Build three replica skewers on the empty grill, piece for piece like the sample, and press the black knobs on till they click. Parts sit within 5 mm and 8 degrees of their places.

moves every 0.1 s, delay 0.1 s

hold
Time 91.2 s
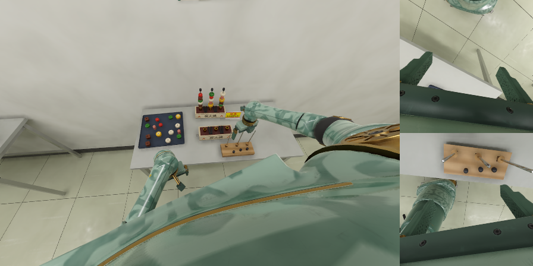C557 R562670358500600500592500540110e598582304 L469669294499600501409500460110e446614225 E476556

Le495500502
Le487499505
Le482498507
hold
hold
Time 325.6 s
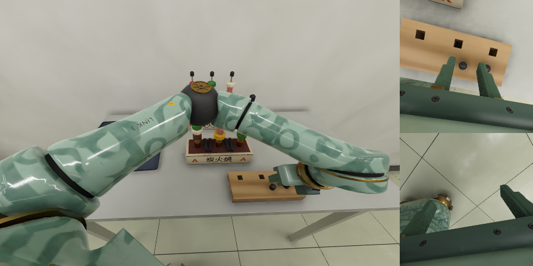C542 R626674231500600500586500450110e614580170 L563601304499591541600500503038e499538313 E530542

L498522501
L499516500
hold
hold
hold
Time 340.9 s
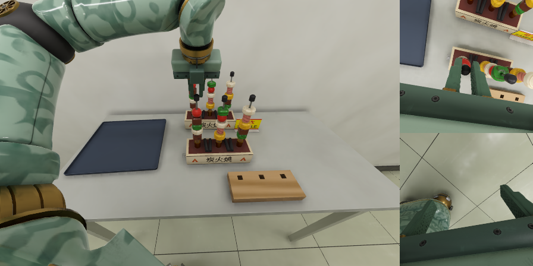C542 R626674231500600500586500450110e614580170 L498548347499591541600500503016e427509325 E530542

hold
L500499500
L500500500
L500503500
L499507501
L499510501
L499514501
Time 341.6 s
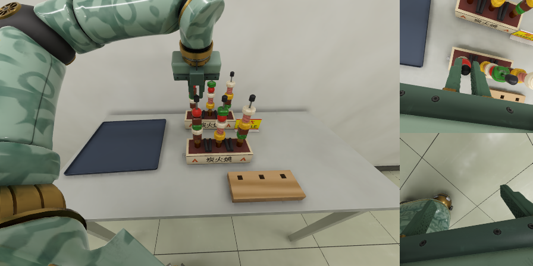C542 R626674231500600500586500450110e614580171 L498549347499591541600500503016e426510325 E530542

L499514502
hold
hold
hold
L499505501
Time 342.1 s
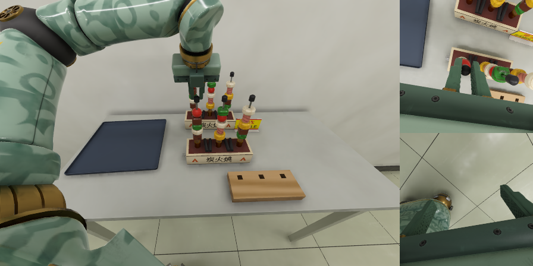C542 R626674231500600500586500450110e614580171 L498550348500591542600499503016e426511326 E530542

L499498500
L499495500
L499494499500500500500
L499495498
hold
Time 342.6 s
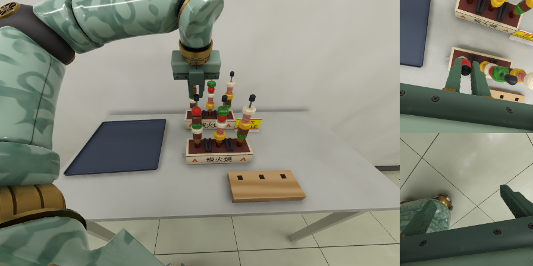C542 R626674231500600500586500450110e614580170 L498548347499591541600500503016e426510325 E530542

hold
L499501499
L499503499
L500504499
L500503500
hold
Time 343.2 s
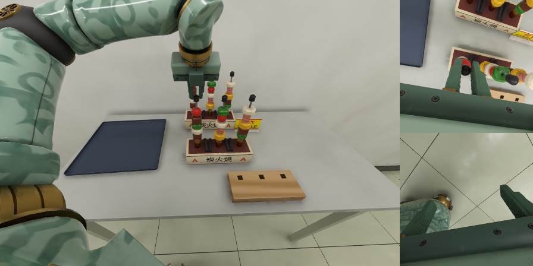C542 R626674231500600500586500450110e614580170 L498550347499591541600499503016e426510325 E530542

hold
L499501499500500500540
L499501499500500500540
L499500500500500500538
L500499500
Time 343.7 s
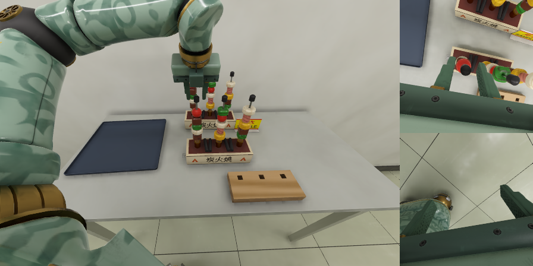C542 R626674231500600500586500450110e614580171 L498550347499591541600499503052e426511325 E530542

hold
hold
L500498496
L500495489
L500493479
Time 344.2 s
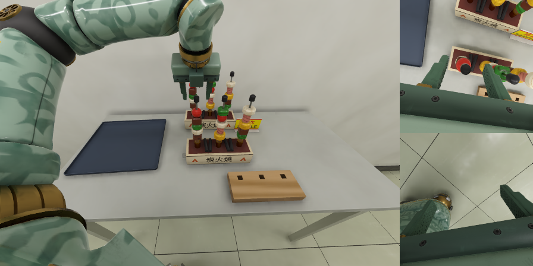C542 R626674231500600500586500450110e614580170 L498549346499591541600499503060e426510325 E530542

L500494471
L498495473
L494496484
L484495497
L470491507
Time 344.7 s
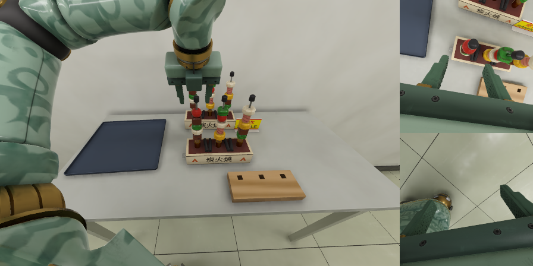C542 R626674231500600500586500450110e613580171 L496547335499591541600499503060e426508324 E530542

L459488512
L454486515
L453486516
L454486517
L461489515
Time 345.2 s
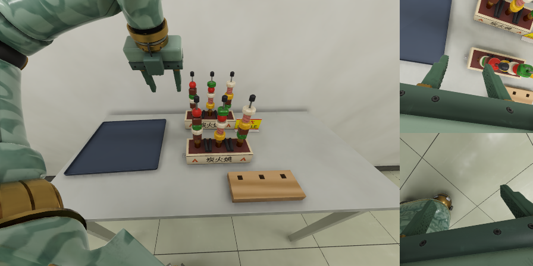C542 R626674231500600500586500450110e614580171 L474540343500591541600499503060e407511317 E530542

L472492511
L483495506500500501500
hold
L498499501
hold
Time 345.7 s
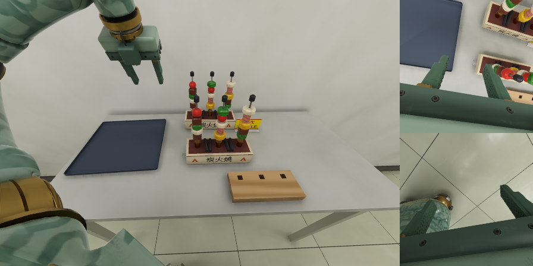C542 R626674231500600500586500450110e614580171 L464538347499591541600500503060e398515312 E530542

hold
hold
hold
hold
hold
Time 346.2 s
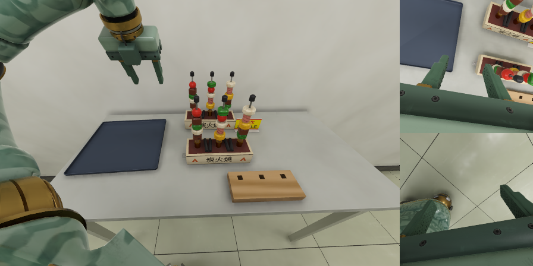C542 R626674231500600500586500450110e614580171 L463538347499591541600500503060e398514312 E530542

hold
hold
hold
hold
hold
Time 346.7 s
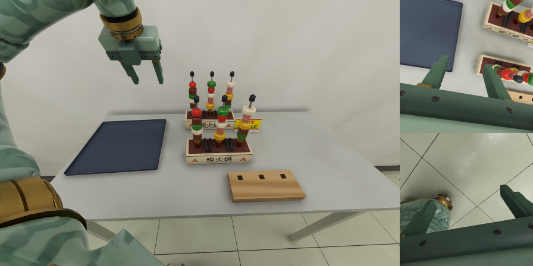C542 R626674231500600500586500450110e614580171 L464538347499591541600500503060e398514312 E530542

done
